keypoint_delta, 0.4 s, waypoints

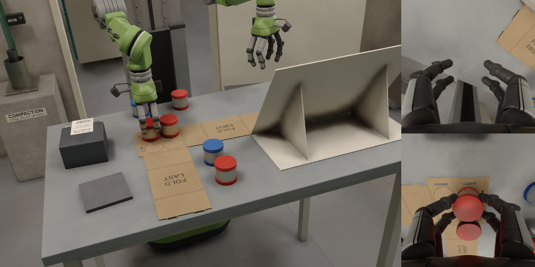R -199 587 1040, 0 100 0, -25 0 97, 36, tips 18 -26 146, 18 26 146, -18 26 146, -18 -26 146. L 176 495 1256, 0 100 0, -72 0 -70, 57, tips 19 36 146, 18 -36 146, -18 -37 146, -18 37 146. Base. Camera 635, -4 52 86, 100 8 0

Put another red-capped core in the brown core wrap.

R500499501501501495499501504t500499500i500501500m500501500r500499500 L500500500503500503497500497t500500500i500500500m500499500r500501500 B500500500
